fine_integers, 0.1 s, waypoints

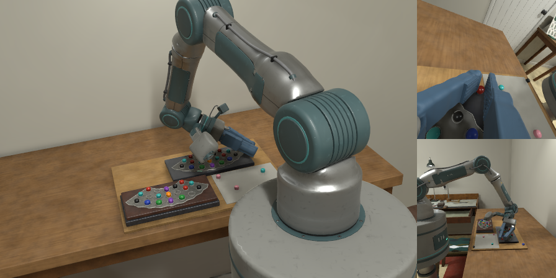R 514 95 53, -14 -86 -49, -98 7 17, 11. Base. Camera -724 154 755, 88 5 -47, 1 -100 -8
51431,9469,5297,15519,-15127,7236,1056,0,0,0

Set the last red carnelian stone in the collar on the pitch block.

48692,13504,6607,14198,-16138,6466,579,92,-20,-9
